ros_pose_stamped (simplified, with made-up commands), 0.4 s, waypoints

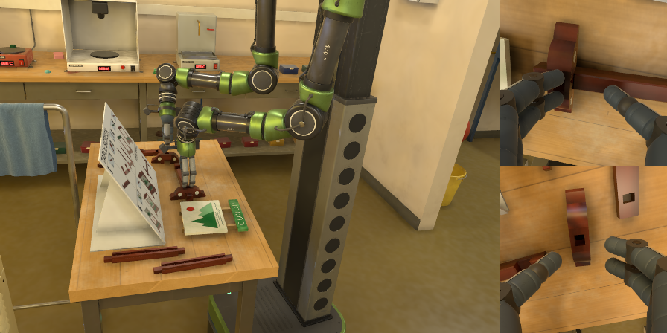R 358 -324 84, -1 -4 -100, -27 -96 4, 41, tips 0 -30 145, 12 28 146, -12 28 146. L 357 -84 51, 2 10 -99, -7 -99 -10, 38, tips 0 28 145, 12 -27 147, -12 -27 147. Base. Camera 704 1096 721, -39 -81 -45, -91 40 8
right_pose: {position: {x: 0.3580, y: -0.3237, z: 0.0841}, orientation: {x: 0.990, y: -0.137, z: 0.000, w: 0.019}}
right_gripper: {position: 0.0414}
right_thumb: {thumb_x: 0.0000, thumb_y: -0.0301, thumb_z: 0.1454}
right_index: {index_x: 0.0115, index_y: 0.0284, index_z: 0.1465}
right_middle: {middle_x: -0.0115, middle_y: 0.0284, middle_z: 0.1465}
left_pose: {position: {x: 0.3569, y: -0.0841, z: 0.0506}, orientation: {x: -0.998, y: 0.037, z: -0.006, w: 0.052}}
left_gripper: {position: 0.0382}
left_thumb: {thumb_x: 0.0000, thumb_y: 0.0283, thumb_z: 0.1450}
left_index: {index_x: 0.0115, index_y: -0.0269, index_z: 0.1475}
left_middle: {middle_x: -0.0115, middle_y: -0.0272, middle_z: 0.1474}
base: {forward: 0.0000, left: 0.0000, turn_left: 0.000}

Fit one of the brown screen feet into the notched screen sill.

right_pose: {position: {x: 0.3583, y: -0.3238, z: 0.0843}, orientation: {x: 0.990, y: -0.137, z: -0.001, w: 0.019}}
right_gripper: {position: 0.0416}
right_thumb: {thumb_x: 0.0000, thumb_y: -0.0300, thumb_z: 0.1450}
right_index: {index_x: 0.0115, index_y: 0.0288, index_z: 0.1465}
right_middle: {middle_x: -0.0115, middle_y: 0.0288, middle_z: 0.1465}
left_pose: {position: {x: 0.3562, y: -0.0841, z: 0.0575}, orientation: {x: -0.998, y: 0.039, z: -0.006, w: 0.040}}
left_gripper: {position: 0.0375}
left_thumb: {thumb_x: 0.0000, thumb_y: 0.0284, thumb_z: 0.1450}
left_index: {index_x: 0.0115, index_y: -0.0261, index_z: 0.1473}
left_middle: {middle_x: -0.0115, middle_y: -0.0268, middle_z: 0.1464}
base: {forward: 0.0002, left: 0.0000, turn_left: 0.000}
